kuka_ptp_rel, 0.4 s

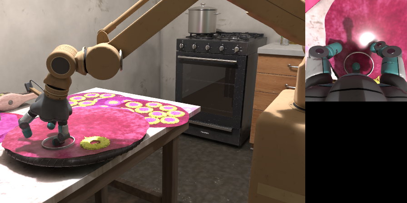R joints -37 64 127 -9 70 154, 664 435 778, 36 9 -93, -39 -89 -23, 68, tips 0 -46 119, 39 23 119, -36 21 118. Torso joints 26. Camera -2 901 1095, 53 -80 -29, -83 -55 0

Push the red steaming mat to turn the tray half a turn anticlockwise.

PTP_REL {A1 -0.19, A2 -5.37, A3 6.44, A4 1.01, A5 0.44, A6 -3.61}
GRIP(74.6)
SET_middle({middle_x -3.2, middle_y 2.1, middle_z 0.2})
